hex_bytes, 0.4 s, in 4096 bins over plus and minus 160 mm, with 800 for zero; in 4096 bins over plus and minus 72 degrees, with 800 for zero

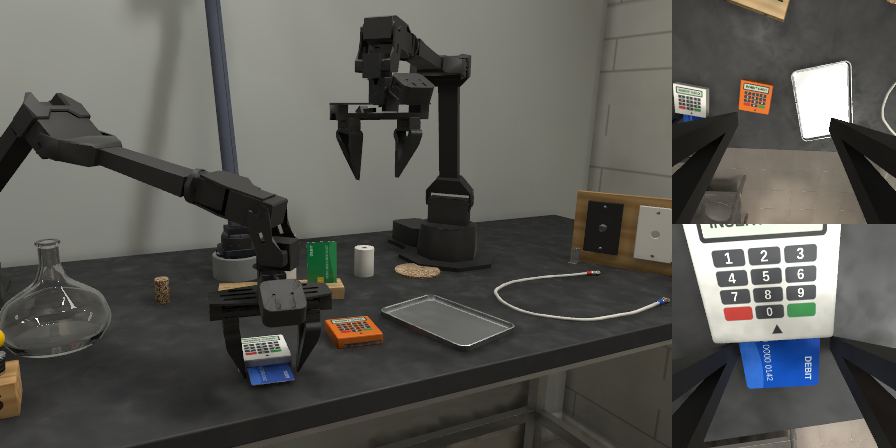R -80 331 640, 1 100 0, 96 -1 27, 66. L 66 100 823, 1 100 0, 92 -1 40, 66. Camera 344, 0 22 98, 100 -1 0

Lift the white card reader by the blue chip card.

7F77EA8028087FE814559800800800800800800000
